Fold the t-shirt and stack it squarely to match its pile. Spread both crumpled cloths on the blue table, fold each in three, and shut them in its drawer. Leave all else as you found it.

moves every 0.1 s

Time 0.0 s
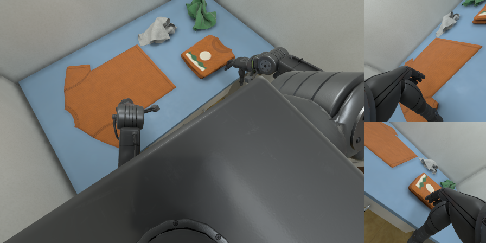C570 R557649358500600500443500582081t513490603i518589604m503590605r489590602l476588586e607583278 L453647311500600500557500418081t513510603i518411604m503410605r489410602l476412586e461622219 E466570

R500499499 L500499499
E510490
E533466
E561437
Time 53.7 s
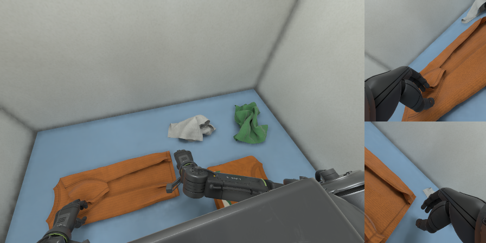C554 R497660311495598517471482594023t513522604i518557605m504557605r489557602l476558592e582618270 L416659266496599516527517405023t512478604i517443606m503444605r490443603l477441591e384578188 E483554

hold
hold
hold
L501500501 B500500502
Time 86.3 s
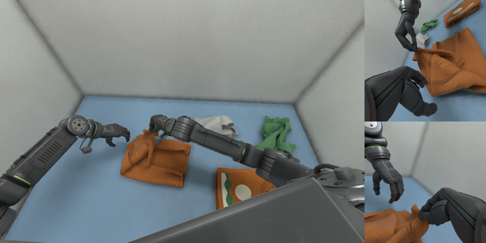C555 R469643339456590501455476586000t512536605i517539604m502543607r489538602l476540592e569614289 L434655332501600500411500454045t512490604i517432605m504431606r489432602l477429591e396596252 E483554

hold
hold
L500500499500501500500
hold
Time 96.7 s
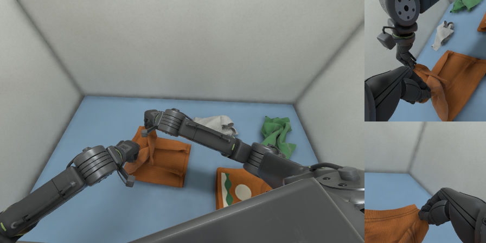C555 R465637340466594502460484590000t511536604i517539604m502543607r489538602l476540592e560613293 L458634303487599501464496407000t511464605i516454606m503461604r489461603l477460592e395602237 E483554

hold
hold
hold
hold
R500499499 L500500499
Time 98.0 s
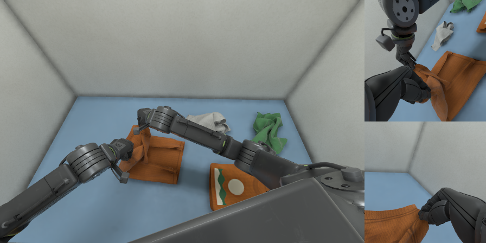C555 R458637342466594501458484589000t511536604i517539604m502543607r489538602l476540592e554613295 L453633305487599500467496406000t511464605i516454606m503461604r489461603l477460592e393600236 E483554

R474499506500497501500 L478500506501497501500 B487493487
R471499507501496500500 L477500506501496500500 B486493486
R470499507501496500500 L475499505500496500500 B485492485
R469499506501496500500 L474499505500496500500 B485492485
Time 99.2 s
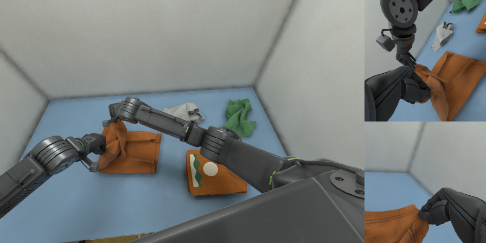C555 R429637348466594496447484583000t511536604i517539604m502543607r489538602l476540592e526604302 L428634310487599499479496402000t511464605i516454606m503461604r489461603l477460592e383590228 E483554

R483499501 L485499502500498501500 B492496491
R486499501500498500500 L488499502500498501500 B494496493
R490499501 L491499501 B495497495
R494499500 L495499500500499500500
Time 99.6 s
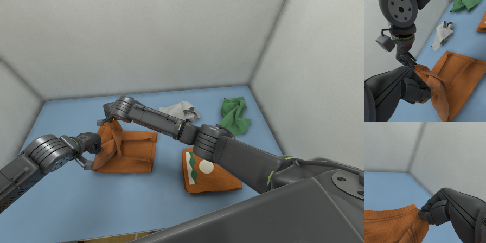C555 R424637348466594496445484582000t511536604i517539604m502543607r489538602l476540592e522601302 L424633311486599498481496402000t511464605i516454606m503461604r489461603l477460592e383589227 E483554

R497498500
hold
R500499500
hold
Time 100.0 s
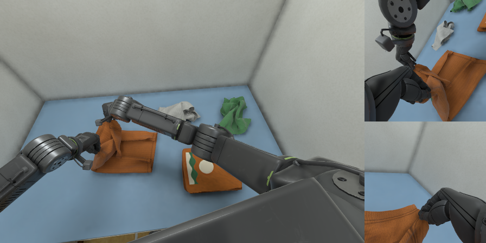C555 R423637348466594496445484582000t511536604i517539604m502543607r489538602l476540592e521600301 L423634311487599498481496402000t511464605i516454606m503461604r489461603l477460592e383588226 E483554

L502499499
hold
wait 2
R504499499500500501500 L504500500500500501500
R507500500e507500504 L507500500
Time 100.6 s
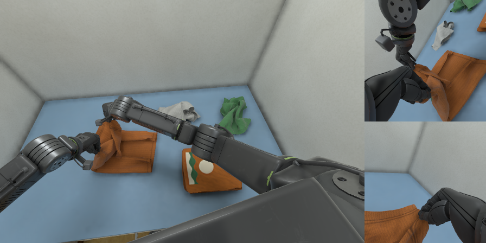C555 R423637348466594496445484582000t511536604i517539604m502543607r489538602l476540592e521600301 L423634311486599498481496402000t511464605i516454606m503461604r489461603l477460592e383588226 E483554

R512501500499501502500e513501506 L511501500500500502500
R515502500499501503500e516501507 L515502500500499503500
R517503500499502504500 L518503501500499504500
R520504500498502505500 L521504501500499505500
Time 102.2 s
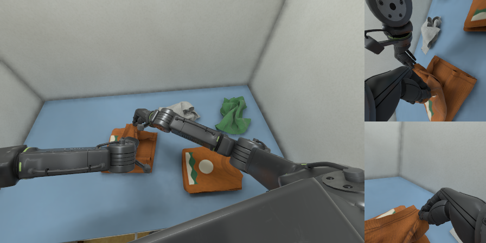C555 R449646349443582493459479589000t511536604i517539604m502543607r489538602l476540592e551612296 L451644313461592496487491401000t511463605i516454607m503461604r489461603l477460592e397572272 E483554

R518512499497503507500 L516513499498499509500e546469545
R516513499497503507500 L515513499499499509500e547476538
R515514499497503507500 L515514499499500509500e548483532
R515514499496503507500 L515514499499500509500e548488527
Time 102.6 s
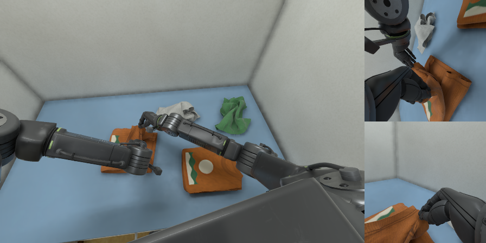C555 R454650349437577492463479591000t511536604i517539604m502544607r489538602l476540592e555614293 L455649313453588494489488401000t511463605i516454607m503461604r489461603l477460592e412563285 E483554

R514514498496503507500 L514515499499500509500e548492523
R513515498496503507500 L514516499499500509500e547496519
R512516498496503507500 L513517499499500509500e546500515
R511516498497503507500 L513517499499500509500e542504511
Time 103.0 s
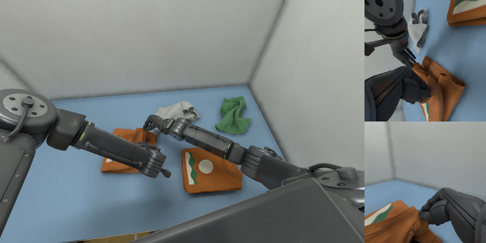C555 R458655349431571491468481593000t511536604i517539604m502544607r489538602l476540592e558615291 L459654313444582493491486401000t511463605i516453607m503461604r489461603l477460592e427561292 E483554

R510516498497503506500 L511517498499500509500e539506508
R509516498497503506500 L510516498499500508500e535509505
R507514498497503505500 L508515498499500507500e530509503
R506513498497502505500 L506514498499500506500e524510501
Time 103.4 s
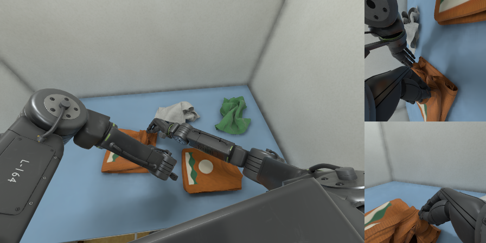C555 R461660349425566491472482594000t511536604i517539604m502544607r489538602l476540592e559616289 L462659312436577492492484402000t511463605i516453607m503461604r489461603l477460592e439564294 E483554

R504511498498502504500 L505512498499500505500e520510500
R503509499498501503500 L504510498500500505500e518507500
R502507499499501503500 L503508498
R501505498499501502500 L502506498500500503500
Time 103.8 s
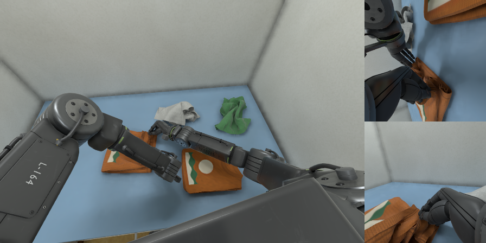C555 R462663348423563490474483595000t511537604i517539604m502544607r489538602l476540592e559615290 L463663312432573492493482402000t511463605i516453607m503461604r489461603l477460592e445566294 E483554

hold
R500502498
hold
hold
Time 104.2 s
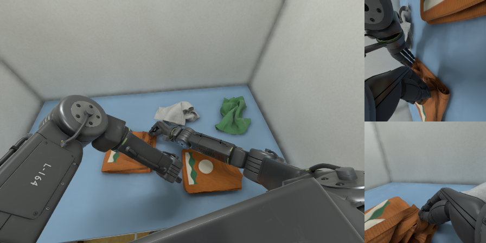C555 R463664348422562490475484596000t511537604i517539604m502544608r489538602l476540592e559616290 L464664312431572492493482402000t511463605i516453607m503461604r489461603l477460592e446567294 E483554

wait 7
Rt506531482i498485492m502486492r500501500l500501500 Lt503484494l500499500
Rt504518491i499495497m501494495r500507501l499504500 Lt502494497i501507497m500495501r500494500l499495501
Rt502496499i500509501m501507498r499513501l498516501 Lt501508499i502495499m500488501r499483502l499486501
Rt501485500i500516501m501513498r500518500l500518500 Lt501513500i502489500m500484502r500484501l500482500
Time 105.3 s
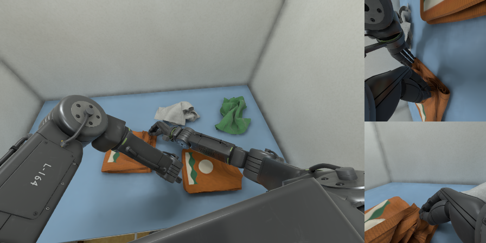C555 R463664348422562490475484596000t512536603i517544605m503547606r489546603l475548593e559616290 L464664312431572492493482402000t512465604i517451606m503455604r489452604l476452593e446567294 E483554

Rt501481501m501514499r500511500 Lt501518500i501487500m500486502r501490499
Rt500484501i500511500m501510499r501507499l501506499 Li501491499m500487501r501494499l501493499
Rt500494500m500503500r501504500l501503499 Lt500506500i500498499m500495500r500496499l501497500
hold
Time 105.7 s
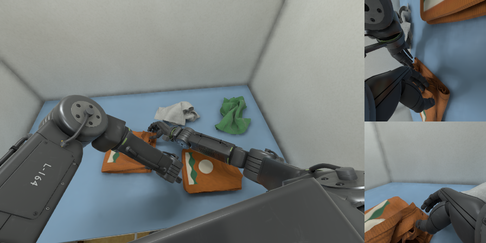C555 R463665348422562490475484596025t513520604i518557605m504559605r490557602l476559592e559616290 L464664312431572491493482402026t513480604i518441605m503441606r489443602l477441592e446567294 E483554

Rt500501500r500502500 Lm500501500
Li500501500
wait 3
R501499499 L501499499
R504499499 L503499499500500499500
R507498500500500499500 L506499500500500498500
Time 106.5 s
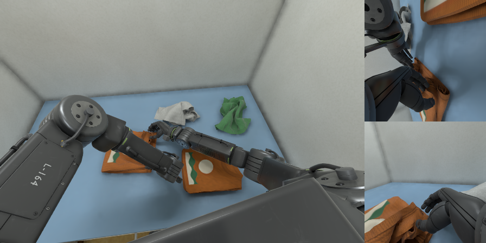C555 R463664348422562490475484596024t513521604i518558605m503558605r490558602l477560591e560616290 L464664312431572491493482402025t513479605i518442605m503442605r489442602l477441592e446567294 E483554

R510498500500500498500 L508499500500500497500
R512498500 L511499500501500496500
R514497500501500497500 L512498499501500496500
R515496501501500497500 L512497499501500495500
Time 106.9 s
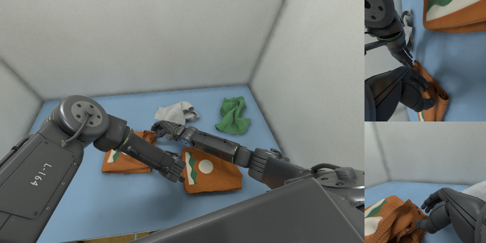C555 R467664349423564491475484596025t513521604i518558605m503558605r490558602l477560591e563615289 L468664312434575492493483402025t513479605i518442605m503442605r489442602l477441592e447567294 E483554

R515496501501499497500 L512496499501500495500e495502499
R513495500500499497500 L510496500501500495500
R511495500500499496500 L507495500500500494500
R509493500501499492500 L505494500500501491500e480499499
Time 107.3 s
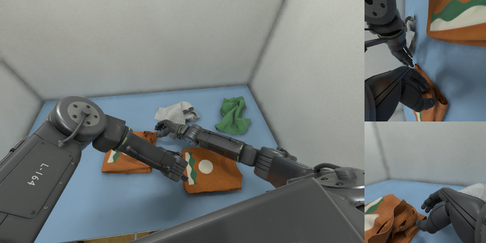C555 R472663349426567490474485595025t513521604i518558605m503558605r490558602l477560591e567614290 L471663312439579492492484402025t513479605i518442605m503442605r489442602l477441592e445568294 E483554

R508491500503499487500 L503491499501502487500e468500497
R507487499503499484500 L501489499501502484500e458502494
R506484498504499482500 L500486500501503482500e458496494
R506481498504499482500 L499484500501503481500e459491493
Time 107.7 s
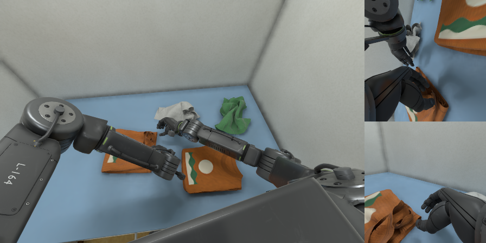C555 R475660349439579492470486594025t513521604i518558605m503558605r490558602l477560591e569614289 L473659313453588494487486402025t513479605i518442605m503442605r489442602l477441592e434568292 E483554

R505479498504498482500e500498504 L500481500501503481500e458492491
R505477499503498483500e499495507 L500479499501503482500e455496486
R503477498503498483500e498495510 L500479499501503483500e455501483
R502478497503499485500e497493511 L498480500501502485500e460502483
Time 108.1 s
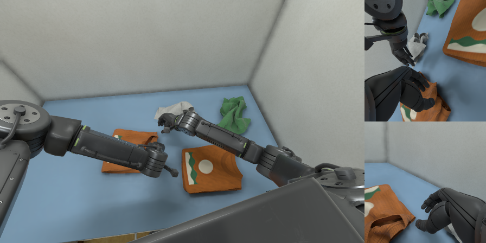C555 R477653349455589494466489593025t513521604i518558605m503558605r490558602l477560591e569613290 L473653313471596496481490402025t513479605i518442605m503442605r489442602l477441592e421566289 E483554

R501481497503499487500 L498483500501502487500e467502484
R501485498502499490500 L498486500501501490500
R500489498501499493500 L499490499501501493500
L500494499
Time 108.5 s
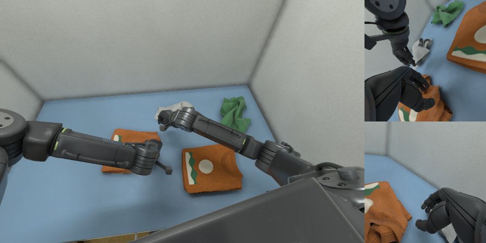C555 R477649349465594496464491593025t513521604i518558605m503558605r490558602l477560591e569611293 L473649313482598498478494403025t513479605i518442605m503442605r489442602l477441592e412566284 E483554

R500496499
hold
hold
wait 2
R501499494501499499500 L494499499500499499500
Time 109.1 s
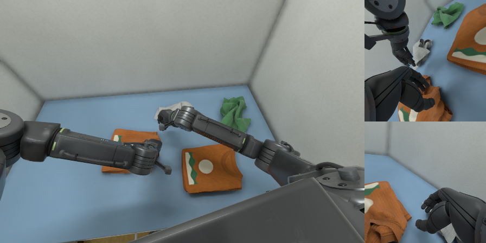C555 R477648349466594496464491593025t513521604i518558605m503558605r490558602l477560591e568611294 L473649313483598498478494403025t513479605i518442605m503442605r489442602l477441592e411566284 E483554

R503499488501497498500 L487498498
R506498479502495496500 L476498498501497498500
R508498472502492495500 L467497497501496497500e473492483
R510497465502490494500 L457497497501495497500
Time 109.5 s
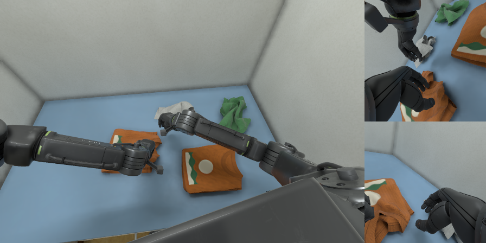C555 R479648343470595496458491590025t513521604i518558605m503558605r490558602l477560591e571611292 L466648313485599498481495402025t513479605i518442605m503442605r489442602l477441592e405565281 E483554

R511497460503488493500 L450496496501494496500e459493467
R512497456503488492500 L445496495501494496500e454498457
R513497454503487492500 L443496495501493496500
R514498454503487491500 L443496495501494496500
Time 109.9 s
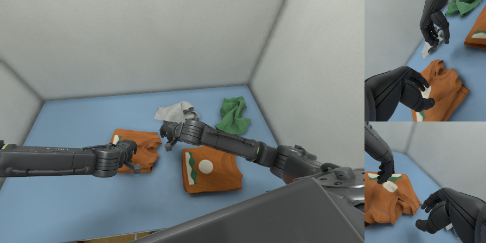C555 R484647329479598496446492583025t513521604i518558605m503558605r490558602l477560591e578610290 L449647312490599498488497401025t513479605i518442605m503442605r489442602l477441592e392563269 E483554

R514498454503487491500 L443496496501493496500e464498450
R514497454503487492500 L444495496501493496500
R514497454503487492500 L444496496501493496500
R513497454503487492500 L443495496502494496500
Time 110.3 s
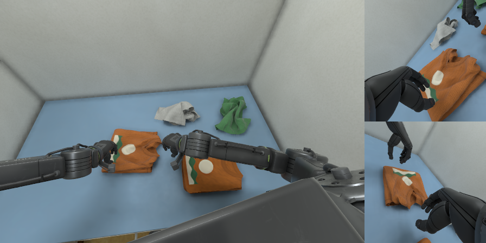C555 R488646315488599497434494575025t513521604i518558605m503558605r490558602l477560591e584609287 L431646311495600498495498400025t513479605i518442605m503442605r489442602l477441592e381562253 E483554

R513498454502487491500 L444496496502494496500
R513498458502488492500e510496497 L448496496501494496500
R512498463502489493500 L455497497501494497500e489496467
R510498470502491495500 L464497498501495498500
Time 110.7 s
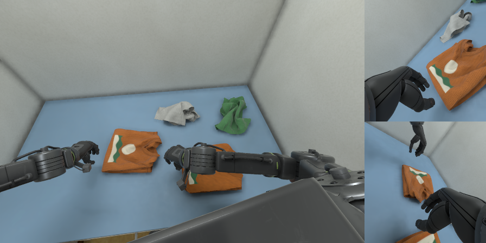C555 R493646302497600499424498565025t513521604i518558605m503558605r490558602l477560591e587608285 L415645310499600500501500400025t513479605i518442605m503442605r489442602l477441592e375559240 E483554

R507499478501493496500 L474497498
R505499486 L484498498501498499500
hold
hold
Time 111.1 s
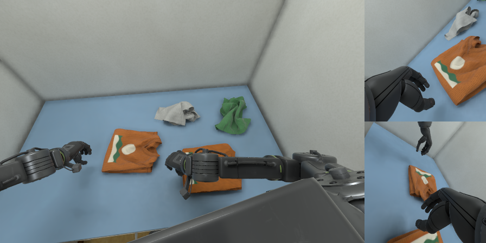C555 R494646298500600500421500561025t513521604i518558605m503558605r490558602l477560591e588607284 L409645310501600500504500400025t513479605i518442605m503442605r489442602l477441592e374559235 E483554

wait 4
L502499500
hold
hold
hold
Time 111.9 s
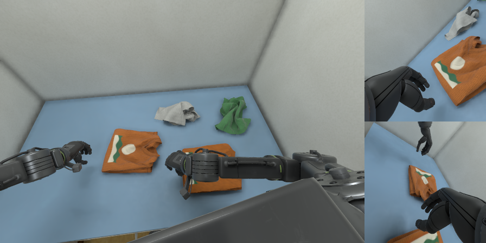C555 R494646298500600500421500561025t513521604i518558605m503558605r490558602l477560591e588607284 L409645310500600500504500400025t513479605i518442605m503442605r489442602l477441592e374559235 E483554

hold
Le500504498
Le500513491
Le501521487
Le501525482
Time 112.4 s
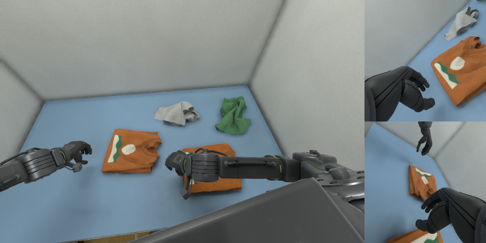C555 R494646298500600500421500561025t513521604i518558605m503558605r490558602l477560591e588607284 L410645310500600500504500400025t513479605i518442605m503442605r489442602l477441592e374562233 E483554

Le502526482
L500499499500500500500e503526482
Le505527483
Le506528483
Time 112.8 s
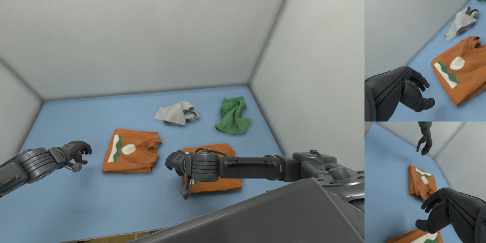C555 R494646298500600500421500561025t513521604i518558605m503558605r490558602l477560591e588607285 L409644310501600500504500400025t513479605i518442605m503442605r489442602l477441592e375570227 E483554

Le508529484
Le509529484
Le511530484
L501500499e514533486
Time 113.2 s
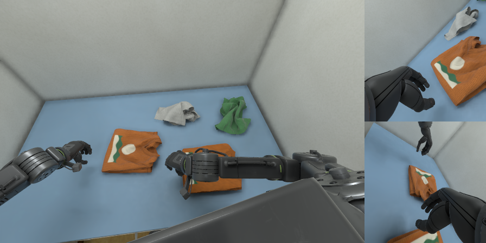C555 R494646298500600500421500561025t513521604i518558605m503558605r490558602l477560591e588607285 L409645310501600500504500400025t513479605i518442605m503442605r489442602l477441592e377579222 E483554

Le516535484
Le520539484
Le525542484
Le530545486
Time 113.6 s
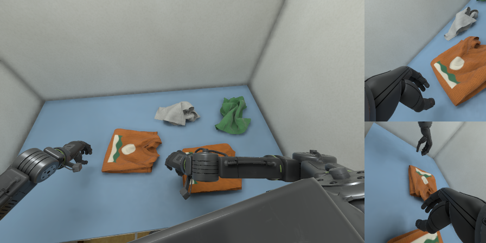C555 R494645298500600500421500561025t513521604i518558605m503558605r490558602l477560591e588607285 L410645310501600500503500400025t513479605i518442605m503442605r489442602l477441592e383591217 E483554

L499499499e526536489
Le517522494
hold
hold
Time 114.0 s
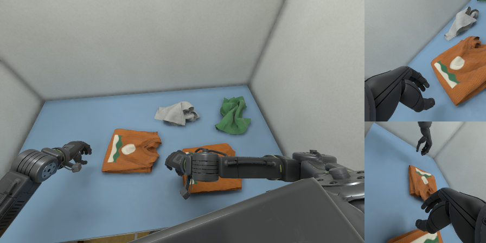C554 R494645298500600500421500561025t513521604i518558605m503558605r490558602l477560591e588607285 L409645310501600500504500400025t513479605i518442605m503442605r489442602l477441592e390599214 E483554

hold
hold
B499501495
B498504484
L501499499 B496507470
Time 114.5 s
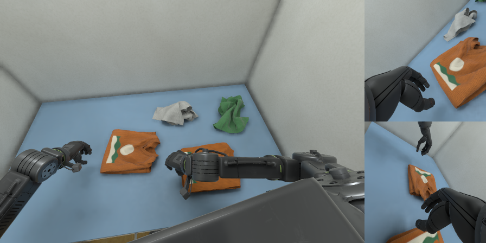C555 R494645298500600500421500561025t513521604i518558605m503558605r490558602l477560591e588607286 L409644310500600500504500400025t513479605i518442605m503442605r489442602l477441592e390600213 E483554

B494511456
B492513443
B491516433
B491517426
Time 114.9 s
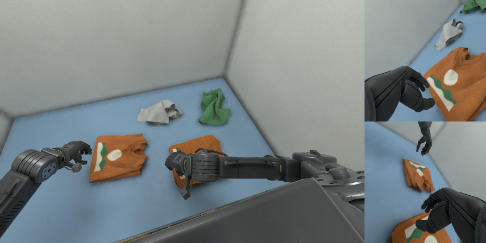C555 R494645298500600500421500561025t513521604i518558605m503558605r490558602l477560591e588607285 L409644310500600500504500400025t513479605i518442605m503442605r489442602l477441592e390600214 E483554

B490519423
B490519422
B490518425
B492516430
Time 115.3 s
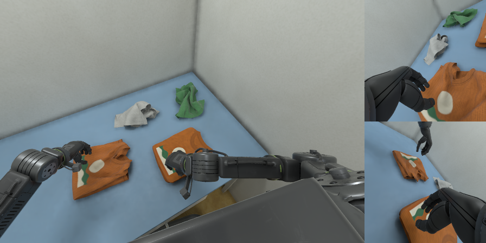C554 R494645298500600500421500561025t513521604i518558605m503558605r490558602l477560591e587607288 L409645310500600500504500400025t513479605i518442605m503442605r489442602l477441592e391600212 E483554

B492515439
B493512450
B495509463
B497505477
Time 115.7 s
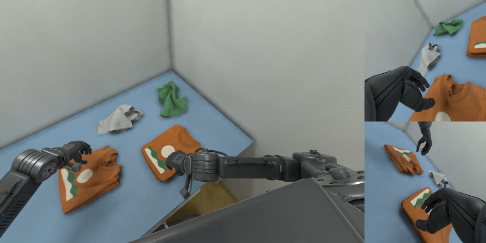C554 R494645298500600500421500561025t513521604i518558605m503558605r490558602l477560591e588607286 L409644310500600500504500400025t513479605i518442605m503442605r489442602l477441592e390600214 E483554

hold
hold
hold
hold
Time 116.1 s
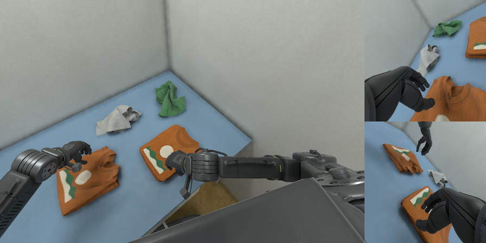C555 R494645298500600500421500561025t513521604i518558605m503558605r490558602l477560591e588607284 L409645310500600500504500400025t513479605i518442605m503442605r489442602l477441592e390600214 E483554

hold
hold
E512502
E537505
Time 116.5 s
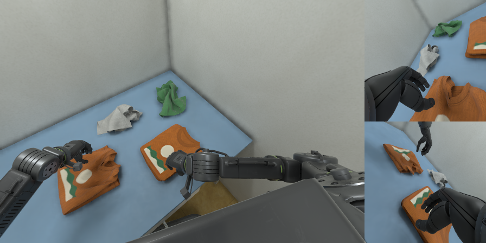C555 R495645298500600500422500563025t513521604i518558605m503558605r490558602l477560591e589607283 L411644312500600500502500400025t513479605i518442605m503442605r489442602l477441592e389600216 E484555

E566509
E584511
E580510
E555507
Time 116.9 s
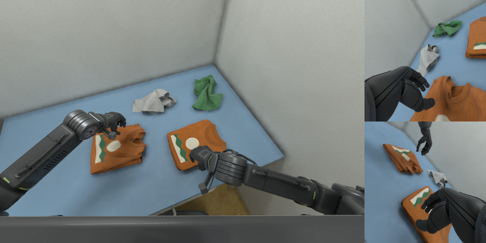C557 R514645297500600500442500582025t513521604i518558605m503558605r490558602l477560591e600607257 L436644334500600500475500403025t513479605i518442605m503442605r489442602l477441592e390599248 E500557

hold
hold
hold
hold
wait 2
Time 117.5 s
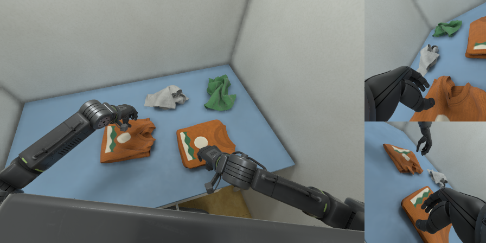C558 R521644296500600500451500587025t513521604i518558605m503558605r490558602l477560591e602606247 L447644340500600500465500406025t513479605i518442605m503442605r489442602l477441592e392599259 E506557

R495499500 L501499500
R488499502 L502499501500499500500
R479500505500501500500 L502500502
R471500507 L503500504500498500500
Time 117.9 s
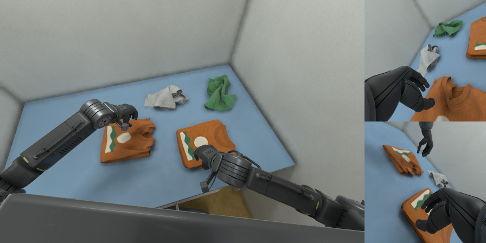C558 R516644297500600500451500587025t513521604i518558605m503558605r490558602l477560591e599608249 L447644340500600500466500406025t513479605i518442605m503442605r489442602l477441592e392599259 E506557

R463500509500502500500 L504501505500498500500
R456500511500502500500 L505500507500497500500
R451500513500502500500e450518523 L506501508
R449500515501502500500e457502545 L506502509500497500500
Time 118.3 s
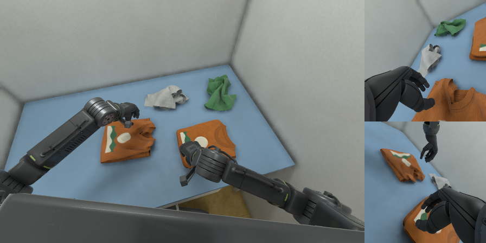C558 R503645301500600499453501588025t513521604i518558605m503558605r490558602l477560591e586615255 L449644343500600500468500405025t513479605i518442605m503442605r489442602l477441592e395601261 E506557

R449501515501503500500e465483565 L506503508500497500500
R452501517501503500500e468472571 L507503509500497500500
R455502518e465475558 L507504509501497501500
R457502518500502500500e461485538 L507505509501497501500
